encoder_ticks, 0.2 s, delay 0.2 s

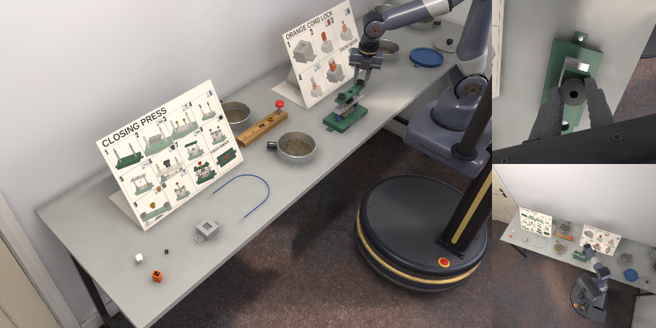R joints -40 17 97 -1 66 -82, 351 237 143, 2 -1 -100, -85 -53 -1, 26. Torso joints 436. Base. Camera -298 1497 1060, 50 -51 -71, -71 -70 0
1596,2239,3149,2034,2799,1115,26,436,0,0,2048

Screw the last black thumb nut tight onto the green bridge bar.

1598,2236,3154,2039,2791,1697,18,436,0,0,2048
